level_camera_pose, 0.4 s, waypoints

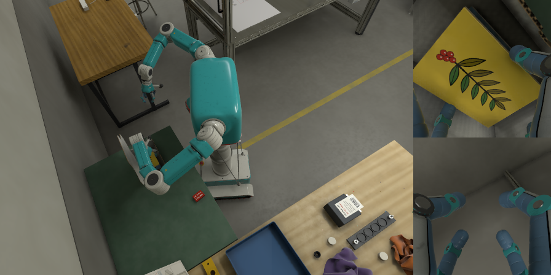R -504 1278 1089, -16 97 -21, -65 -26 -71, 50, tips 0 -31 123, 32 0 123, 0 32 123, -31 0 123. L -467 1326 665, 0 100 -1, 87 0 49, 85, tips 0 44 123, 88 0 114, 0 -54 124, -89 0 114. Base. Camera 1396, -8 86 51, 100 9 0
R374820522484597479435474429050t500500500i500500500m500500500r500500500 L383832416500600499587500549085t500500500i500500500m500500500r500500500 B500500500

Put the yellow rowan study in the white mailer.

Rt500501500 L383840416500600500587501549070t500488498m500516500
